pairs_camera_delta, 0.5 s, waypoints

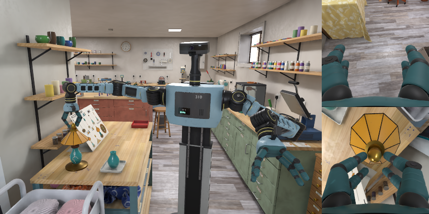R -532 103 1262, -1 98 21, -83 11 -54, 30, tips 18 -23 131, 19 23 131, -19 23 131, -19 -23 131. L 347 207 620, -12 73 -67, -99 -4 14, 112, tips 19 66 131, 19 -66 131, -19 -66 131, -19 66 131. Base. Camera 1441, 1 -98 -21

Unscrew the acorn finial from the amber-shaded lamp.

R: position x=+23 y=+0 z=-1 rotation rx=-0.4 ry=+75.1 rz=+16.0 grip=-1 thumb thumb_x=+0 thumb_y=+0 thumb_z=+0 index index_x=+0 index_y=+0 index_z=+0 middle middle_x=+0 middle_y=-1 middle_z=+0 ring ring_x=+0 ring_y=+0 ring_z=+0 | L: position x=+0 y=+0 z=+0 thumb thumb_x=+0 thumb_y=+0 thumb_z=+0 index index_x=+0 index_y=+0 index_z=+0 ring ring_x=+0 ring_y=+0 ring_z=+0
